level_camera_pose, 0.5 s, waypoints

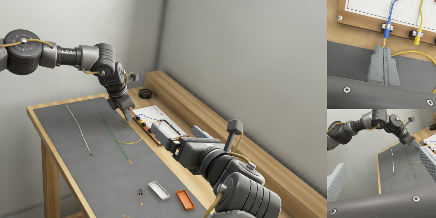R 94 444 662, -51 7 85, 83 27 48, 110. L -31 709 1106, 34 91 22, 55 0 -83, 0. Camera 738, 7 51 86, 99 -14 0
R523611416449507585583527548110 L492677526534591522555500417000

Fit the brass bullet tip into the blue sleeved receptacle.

L492677526534591522555500417014
